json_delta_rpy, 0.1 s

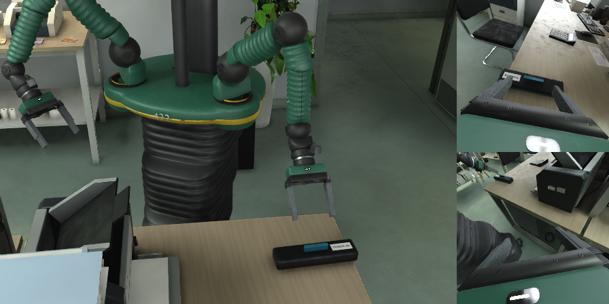R 376 -280 218, 25 70 -67, 95 -31 3, 110. L 372 543 115, 67 37 -64, 48 -88 0, 99. Base. Camera 1580 685 1086, -80 -27 -54, -32 95 1

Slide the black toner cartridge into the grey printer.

{"left": {"position": {"x": 2.2, "y": 1.2, "z": -2.2}, "grip": 0.86}}
